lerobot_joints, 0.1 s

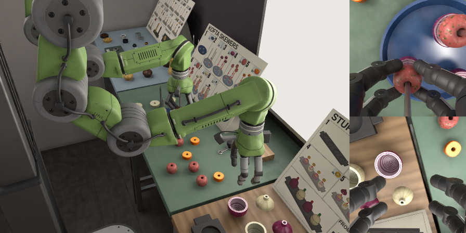R joints 13 -16 49 74 129 136 45, 449 -286 130, 0 0 -100, 33 94 0, 53, tips 18 -34 147, 18 35 147, -18 35 147, -18 -35 147. L joints -9 -12 38 72 139 121 113, 455 139 63, 0 0 -100, -82 57 0, 11, tips 18 14 146, 18 -14 146, -18 -14 146, -18 14 146. Torso joints 844. Base. Camera 11 -794 795, 33 73 -59, 91 -42 -1
{"right_j1.pos": 13.4, "right_j2.pos": -16.0, "right_j3.pos": 48.9, "right_j4.pos": 74.2, "right_j5.pos": 128.5, "right_j6.pos": 136.3, "right_j7.pos": 44.7, "right_grip.pos": 42, "right_thumb_x.pos": 18.5, "right_thumb_y.pos": -33.6, "right_thumb_z.pos": 147.2, "right_index_x.pos": 18.4, "right_index_y.pos": 35.0, "right_index_z.pos": 146.9, "right_middle_x.pos": -18.4, "right_middle_y.pos": 34.7, "right_middle_z.pos": 146.8, "right_ring_x.pos": -18.4, "right_ring_y.pos": -35.0, "right_ring_z.pos": 146.8, "left_j1.pos": -8.8, "left_j2.pos": -12.1, "left_j3.pos": 38.0, "left_j4.pos": 71.8, "left_j5.pos": 138.8, "left_j6.pos": 120.8, "left_j7.pos": 112.9, "left_grip.pos": 9, "left_thumb_x.pos": 18.3, "left_thumb_y.pos": 13.5, "left_thumb_z.pos": 145.9, "left_index_x.pos": 18.4, "left_index_y.pos": -13.7, "left_index_z.pos": 145.6, "left_middle_x.pos": -18.4, "left_middle_y.pos": -13.7, "left_middle_z.pos": 145.7, "left_ring_x.pos": -18.4, "left_ring_y.pos": 13.8, "left_ring_z.pos": 145.9, "t1.pos": 844.3, "forward.pos": 0.0, "left.pos": 0.0, "turn_left.pos": 0.0}

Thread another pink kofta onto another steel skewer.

{"right_j1.pos": 9.5, "right_j2.pos": -21.1, "right_j3.pos": 48.6, "right_j4.pos": 79.0, "right_j5.pos": 129.0, "right_j6.pos": 135.6, "right_j7.pos": 46.7, "right_grip.pos": 30, "right_thumb_x.pos": 18.1, "right_thumb_y.pos": -27.8, "right_thumb_z.pos": 147.2, "right_index_x.pos": 18.4, "right_index_y.pos": 25.9, "right_index_z.pos": 146.9, "right_middle_x.pos": -18.4, "right_middle_y.pos": 25.6, "right_middle_z.pos": 146.8, "right_ring_x.pos": -18.4, "right_ring_y.pos": -25.8, "right_ring_z.pos": 146.8, "left_j1.pos": -8.7, "left_j2.pos": -12.8, "left_j3.pos": 39.3, "left_j4.pos": 72.4, "left_j5.pos": 137.7, "left_j6.pos": 122.7, "left_j7.pos": 111.8, "left_grip.pos": 10, "left_thumb_x.pos": 18.2, "left_thumb_y.pos": 14.5, "left_thumb_z.pos": 146.0, "left_index_x.pos": 18.4, "left_index_y.pos": -14.7, "left_index_z.pos": 145.6, "left_middle_x.pos": -18.4, "left_middle_y.pos": -14.7, "left_middle_z.pos": 145.7, "left_ring_x.pos": -18.4, "left_ring_y.pos": 14.8, "left_ring_z.pos": 145.9, "t1.pos": 844.4, "forward.pos": 0.1, "left.pos": -0.1, "turn_left.pos": 0.0}
